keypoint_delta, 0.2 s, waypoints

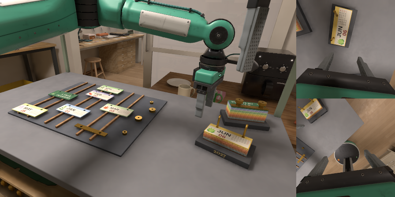R 159 53 178, 0 100 0, 52 0 -86, 110. L 177 250 474, 1 100 0, -59 0 -80, 72. Base. Camera 387, 2 43 90, 100 -4 0

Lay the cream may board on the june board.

R499500501501500499501500499 L440501517499499496497501498 B500500500
